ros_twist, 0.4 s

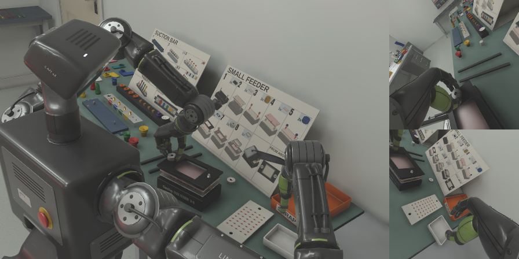R 382 -327 963, 1 1 -100, 90 43 1, 40, tips 15 19 124, 23 74 125, 6 74 125, -10 40 66, -21 40 59. L 386 52 911, 1 1 -100, 3 -100 -1, 20, tips 14 -28 124, 24 -62 124, 6 -63 125, -10 -43 56, -22 -42 51. Base. Camera -315 -624 1563, 66 56 -50, 67 -74 5

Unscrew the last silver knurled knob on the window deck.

right_twist: {linear: {x: 0.000, y: 0.000, z: 0.000}, angular: {x: 0.00, y: 0.00, z: 0.00}}
right_gripper: {position: 0.040}
right_thumb: {thumb_x: 0.000, thumb_y: 0.000, thumb_z: 0.000}
right_index: {index_x: 0.000, index_y: 0.000, index_z: 0.000}
right_middle: {middle_x: 0.000, middle_y: 0.000, middle_z: 0.000}
right_ring: {ring_x: 0.000, ring_y: 0.000, ring_z: 0.000}
right_little: {little_x: 0.000, little_y: 0.000, little_z: 0.000}
left_twist: {linear: {x: 0.000, y: 0.001, z: 0.000}, angular: {x: 0.02, y: -0.01, z: -0.18}}
left_gripper: {position: 0.006}
left_thumb: {thumb_x: -0.005, thumb_y: 0.047, thumb_z: 0.016}
left_index: {index_x: 0.001, index_y: -0.012, index_z: 0.003}
left_middle: {middle_x: 0.001, middle_y: -0.022, middle_z: 0.008}
left_ring: {ring_x: 0.000, ring_y: 0.000, ring_z: 0.000}
left_little: {little_x: 0.000, little_y: 0.000, little_z: 0.000}
cmd_vel: {linear: {x: 0.000, y: 0.000}, angular: {z: 0.000}}
